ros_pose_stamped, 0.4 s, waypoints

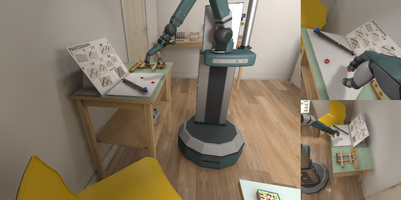R 276 -423 894, -1 -4 -100, 46 -89 3, 32, tips 15 23 124, 21 69 125, 4 72 125. Base. Camera 1270 -175 1174, -86 -25 -46, -24 97 -7
pose: {position: {x: 0.2756, y: -0.4235, z: 0.8942}, orientation: {x: 0.972, y: 0.235, z: -0.009, w: 0.019}}
gripper: {position: 0.0325}
thumb: {thumb_x: 0.0152, thumb_y: 0.0234, thumb_z: 0.1240}
index: {index_x: 0.0211, index_y: 0.0693, index_z: 0.1251}
middle: {middle_x: 0.0043, middle_y: 0.0724, middle_z: 0.1251}
base: {forward: 0.0000, left: 0.0000, turn_left: 0.000}

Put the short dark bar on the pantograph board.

pose: {position: {x: 0.1220, y: -0.4220, z: 0.8931}, orientation: {x: 0.996, y: 0.089, z: -0.023, w: 0.022}}
gripper: {position: 0.0337}
thumb: {thumb_x: 0.0152, thumb_y: 0.0226, thumb_z: 0.1239}
index: {index_x: 0.0211, index_y: 0.0711, index_z: 0.1250}
middle: {middle_x: 0.0042, middle_y: 0.0709, middle_z: 0.1249}
base: {forward: 0.0002, left: 0.0000, turn_left: 0.000}
